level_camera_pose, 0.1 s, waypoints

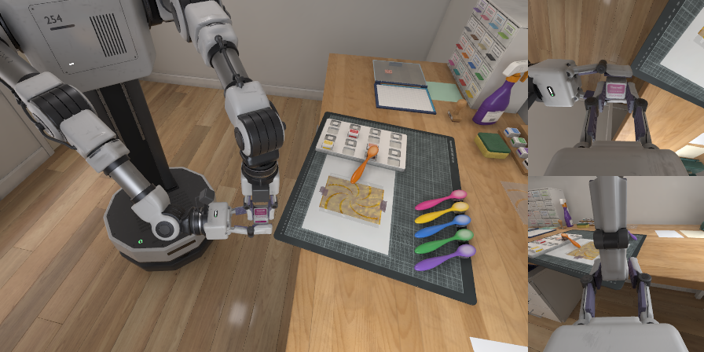R 2 527 371, 100 0 4, 4 0 -100, 41. L -9 501 371, 0 100 0, 100 0 4, 32. Camera 601, 0 72 69, 100 0 0
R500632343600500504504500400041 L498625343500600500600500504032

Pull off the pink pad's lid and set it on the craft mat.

R501632343600500504504499400041 L498625343500600500600500504024
